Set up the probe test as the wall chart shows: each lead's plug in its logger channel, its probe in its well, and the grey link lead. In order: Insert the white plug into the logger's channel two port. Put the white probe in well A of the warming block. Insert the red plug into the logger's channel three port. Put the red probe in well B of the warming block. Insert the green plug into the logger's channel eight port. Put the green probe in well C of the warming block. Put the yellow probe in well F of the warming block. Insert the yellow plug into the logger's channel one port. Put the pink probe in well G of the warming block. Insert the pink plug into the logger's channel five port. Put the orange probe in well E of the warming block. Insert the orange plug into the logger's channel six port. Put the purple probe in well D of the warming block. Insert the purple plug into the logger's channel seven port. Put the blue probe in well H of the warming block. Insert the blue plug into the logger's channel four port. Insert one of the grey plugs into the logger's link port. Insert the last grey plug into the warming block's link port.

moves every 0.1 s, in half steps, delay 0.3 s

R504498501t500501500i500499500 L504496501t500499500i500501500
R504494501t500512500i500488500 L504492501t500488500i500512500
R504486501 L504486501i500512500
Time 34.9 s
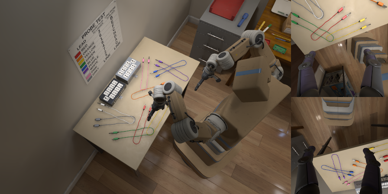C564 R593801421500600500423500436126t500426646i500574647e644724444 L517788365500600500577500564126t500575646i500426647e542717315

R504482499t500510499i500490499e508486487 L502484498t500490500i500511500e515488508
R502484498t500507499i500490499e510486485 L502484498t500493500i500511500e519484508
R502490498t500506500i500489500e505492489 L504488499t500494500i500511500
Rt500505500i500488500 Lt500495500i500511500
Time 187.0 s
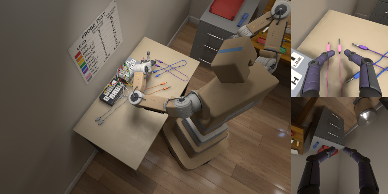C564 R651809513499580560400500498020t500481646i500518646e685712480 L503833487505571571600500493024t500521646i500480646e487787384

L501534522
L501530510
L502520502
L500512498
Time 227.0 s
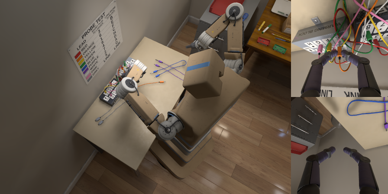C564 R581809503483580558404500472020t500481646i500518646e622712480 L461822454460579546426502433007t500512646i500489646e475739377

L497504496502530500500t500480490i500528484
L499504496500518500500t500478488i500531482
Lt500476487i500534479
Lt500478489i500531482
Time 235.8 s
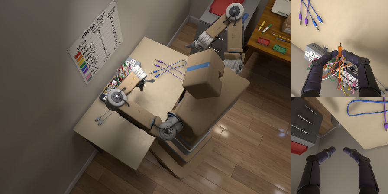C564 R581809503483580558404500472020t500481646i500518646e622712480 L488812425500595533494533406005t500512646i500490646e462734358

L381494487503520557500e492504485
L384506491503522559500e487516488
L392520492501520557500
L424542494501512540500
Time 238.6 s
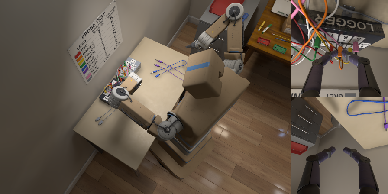C564 R581809503483580558404500472020t500481646i500518646e622712480 L440827426436570532464509407007t500513646i500490646e464744367

L511492475
L513490473
L513488477
L508490485
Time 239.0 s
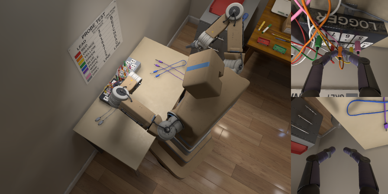C564 R581809503483580558404500472020t500481646i500518646e622712480 L440827426436570532464509407007t500513646i500490646e464745367

L503496492
hold
hold
hold
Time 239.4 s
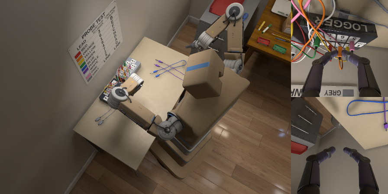C564 R581809503483580558404500472020t500481646i500518646e622712480 L442826422436570532464509407007t500513646i500490646e464743365

L501500496
L501504496
L501506496
L501508496
L500512498
L500512498
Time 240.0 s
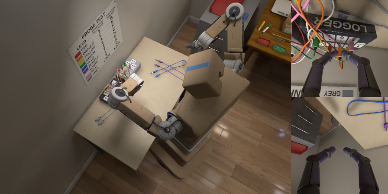C564 R581809503483580558404500472020t500481646i500518646e622712480 L442826422436570532464509407007t500513646i500490646e463744365

hold
L502504496t500485493i500520490
Lt500483492i500523488
Lt500481490i500527485
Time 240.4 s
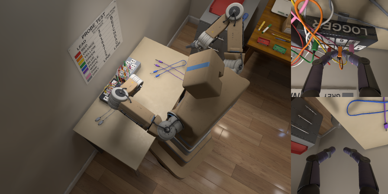C564 R581809503483580558404500472020t500481646i500518646e622712480 L442829422436570532464509407006t500513646i500490646e463745366

Lt500477488i500531481
L500506498t500475487i500534479
L498512498t500476487i500534478
L500514498
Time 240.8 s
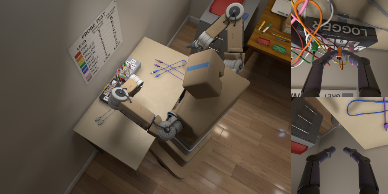C564 R581809503483580558404500472020t500481646i500518646e622712480 L442829422436570532464509407006t500512645i500490646e463746366

L501516496
L501518496
L501522496
hold
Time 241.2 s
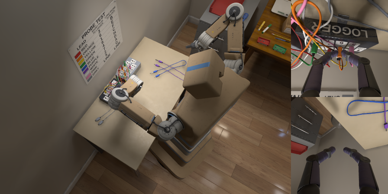C564 R581809503483580558404500472020t500481646i500518646e622712480 L442830422436569532464509407005t500512645i500490645e463747366

hold
hold
R489500495501492496500t500498500i500502500e499512510 L500504498t500487495i500519492e503498504
R481502492501482492500e502524518 L502498498500500500500t500501500i500501500
R479502491502468486500t500499500e519538527 L502498500t500502500i500498500
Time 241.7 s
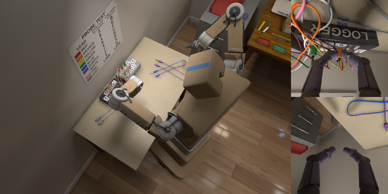C564 R581809503483580558404500472020t500481646i500518646e622712480 L442832422435569532464509407005t500512645i500490645e463748366

R481502494505454480500 L502496498t500503500i500496500
R483502494507444479500 L513484492t500503500
R481502492507442479500e538540521 L530466484
R481504490507444479500e534542520 L554446475t500501500i500497500e528442520
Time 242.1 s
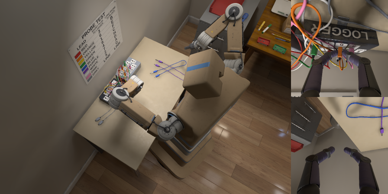C564 R577810502481581556409506460024t500479646i500520646e623717483 L442832422435569532464509407009t500515646i500489646e464747367

R481504492509442479500e530536516 L569428466500500500500i500497500e551406527
R481504494512442481500e528540516 L564420454494504497500t500501500e555384509
R481504492512440481500e526540515 L549422444489510493500i500498500e536388468
R477504491514440482500 L524440441484518486500
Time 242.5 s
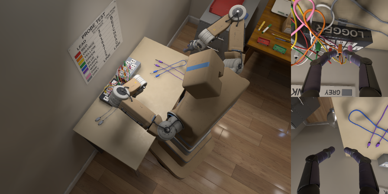C564 R573811501473583549434521428024t500479646i500520646e631724487 L448826419436569533463510407015t500517646i500485646e466741369

R475504491516442484500 L501462446482526482500
R475506491518440484500e521542511 L486478452486532484500i500499501
R477506491518440484500e521538509 L481484457494534487500
R479506491520440486500e518528504 L481486459499536494500e445538364
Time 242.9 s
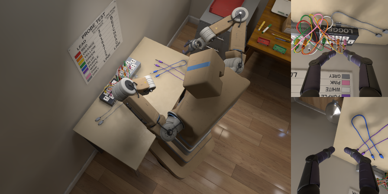C564 R569813500464583543473535410024t500479646i500520646e636731489 L458811409441574533457506410019t500518646i500483646e472720363

R477506491524440487500e512520503 L479490461502536498500e453558365
R475506491526438487500e508520503 L477494461505534505500e466566371
R475508491528440487500e503520504 L476496465507532511500
R475508491530438490500e502516502 L480496469506528513500
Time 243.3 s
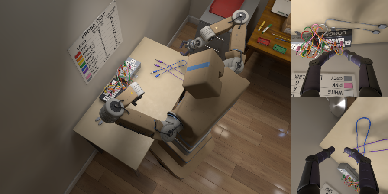C564 R563815498457583537517547413024t500479646i500520646e640737491 L455808401457581541437505423020t500518646i500482647e460722335

R475508491530440490500e499518504 L483498478506520513500
R475510491534440488500e493516505 L488498484505512511500
R473510493538438489500 L493498489503508508500
R471512492540438489500 L497498492
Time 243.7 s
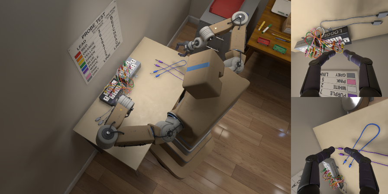C564 R557817496450580532555558441024t500479646i500520646e641741491 L450807394463576553420504440020t500518646i500482647e456735310

R471512490542440487500
R471512488546440488500
R469514488548440486500
R467516488552438484500e459508507
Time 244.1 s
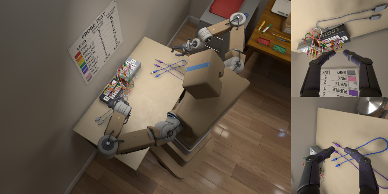C564 R551820495444577529578562487024t500479646i500520646e639744493 L448807391463573557416500445020t500518646i500482647e456740302

R467518488555438481500
R467520488557440479500
R467522488557444479500
R471524490551452480500
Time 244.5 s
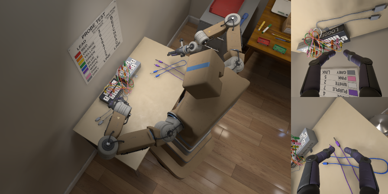C564 R544823493440574529578547541024t500479646i500520646e632746494 L448807391463573557417500445020t500518646i500482647e456740302

R477524491540464483500e455526502
R485524494524478489500e471528502
R493522495
R498512498
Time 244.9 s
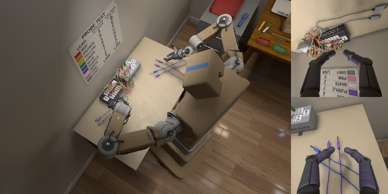C564 R537828491439571534558511581024t500479646i500520646e621748494 L447807391463573557417500445020t500518646i500482647e456740302

hold
hold
hold
hold
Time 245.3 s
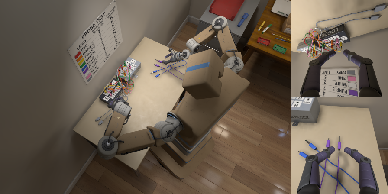C564 R534833490439571535550500587024t500479646i500520646e617753494 L447807391463573557417501445020t500518646i500482647e456740302

L504498501
R500496498
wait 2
R500498500
hold
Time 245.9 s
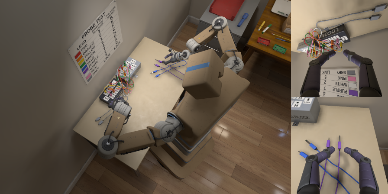C564 R534833490439571535550500587024t500479646i500520646e617753494 L448807391463573557417501445020t500518646i500482647e456740302

R500500500
R496510503
R487522506
R478530511
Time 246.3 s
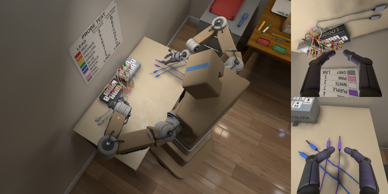C564 R533833490439571535550500587024t500479646i500520646e617753494 L448807391463573557417501445020t500518646i500482647e456740302

R476534515
R483534510
R493530505
R500522502
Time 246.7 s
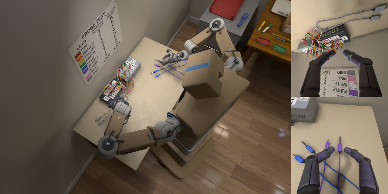C564 R530838492439571535550500587024t500479646i500520646e614756494 L448807391463573557417501445020t500518646i500482647e456740302

R502512498
R502504498
hold
hold
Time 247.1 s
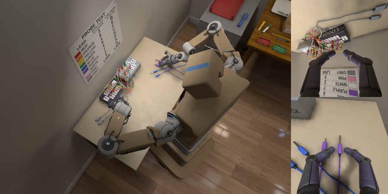C564 R528845493439571535550500587024t500480646i500520646e612761494 L448807391463573557417501445020t500518646i500482647e456740302

R502500500500498500500t500504500i500496500
hold
Rt500504500i500496500
Rt500504500i500495500
Rt500504500
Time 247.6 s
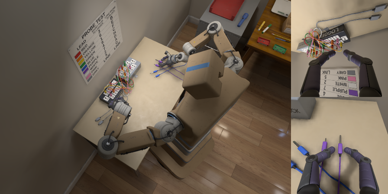C564 R528845493439571535550500587022t500481646i500520646e612761494 L448807391463573557417501445020t500518646i500482647e456740302

Rt500505500i500495500
Rt500505500i500495500
Rt500501500i500499500
Rt500509496i500486494
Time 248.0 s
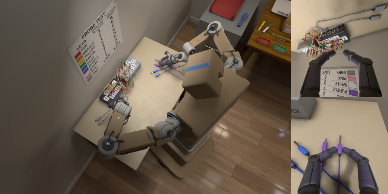C564 R528845493438571535549500587012t500485646i500514646e612761494 L448807391463573557417501445020t500518646i500482647e456740302

Rt500518490i500473485
Rt500525486i500465478
Rt500523487i500467479
Rt500523487i500466479
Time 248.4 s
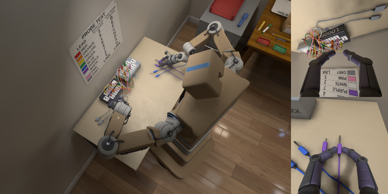C564 R528845493438571535549500587008t500487646i500512647e612761494 L448807391463573557417501445020t500518646i500482647e456740302

hold
Rt500523488
hold
hold
R502480498
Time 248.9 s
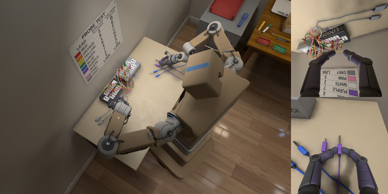C564 R528845493439571535549500587005t500489645i500511646e612761494 L448807391463573557417501445020t500518646i500482647e456740302

R502458498498502502500
R506430497491512509500
R515418496480524516500t500517491i500473485
R517422496469536522500t500513494i500478489
R517432496460544529500t500516493i500475487
